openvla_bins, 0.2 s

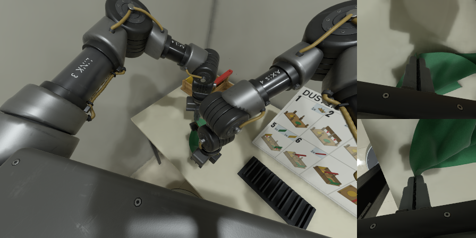R 93 158 523, -3 57 82, 71 -57 41, 2. L 89 -7 651, -1 60 80, 100 6 -4, 3. Head 15 55. Camera 593, 0 -58 -82

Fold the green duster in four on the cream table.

136 114 118 129 126 127 4 123 113 117 134 116 111 14 128 128
